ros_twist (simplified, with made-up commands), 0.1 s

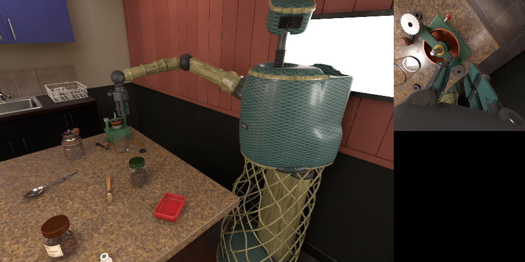R 772 -578 168, 0 1 -100, -60 -80 0, 35. Base. Camera 730 838 637, -29 -86 -41, -95 32 0

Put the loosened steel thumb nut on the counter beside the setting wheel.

twist: {linear: {x: 0.000, y: 0.000, z: 0.000}, angular: {x: 0.01, y: 0.00, z: -1.87}}
gripper: {position: 0.035}
cmd_vel: {linear: {x: 0.000, y: 0.000}, angular: {z: 0.00}}
